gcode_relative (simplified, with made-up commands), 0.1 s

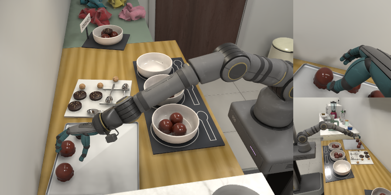R 765 97 76, 44 31 -84, 87 -37 32, 59, tips 13 4 105, 18 75 106, 4 75 106. Base. Camera 625 615 697, -13 -76 -64, -99 16 0

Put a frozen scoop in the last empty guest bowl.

G91 G1 X0.0 Y0.0 Z0.0 A0.0 B0.0 C0.0 S58.5
